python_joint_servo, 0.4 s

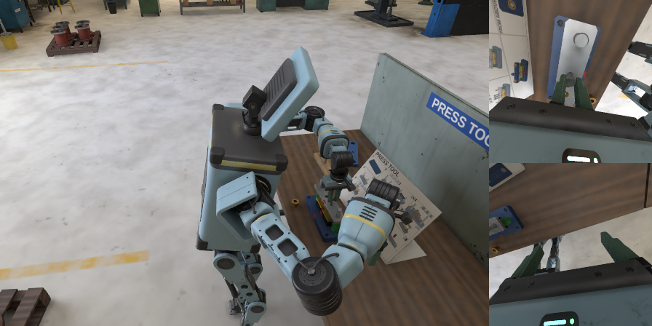R joints 131 73 -101 121 107 -100 50, 345 -350 315, 0 1 -100, 0 -100 -1, 110. L joints 97 19 -93 106 86 -87 3, 385 24 153, 0 0 -100, -100 -9 0, 17. Torso joints 506. Base. Camera -54 -941 1087, 5 80 -60, 100 -6 0
right.servo_j([2.287, 1.269, -1.764, 2.120, 1.872, -1.751, 0.865])
right.gripper.move(0.110)
left.servo_j([1.697, 0.324, -1.619, 1.843, 1.500, -1.519, 0.046])
left.gripper.move(0.017)
torso.move(0.506)
base.move(0.000, 0.000, 0.000)

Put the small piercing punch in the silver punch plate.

right.servo_j([2.286, 1.268, -1.765, 2.120, 1.872, -1.751, 0.865])
left.servo_j([1.684, 0.323, -1.627, 1.839, 1.485, -1.510, 0.044])
left.gripper.move(0.000)
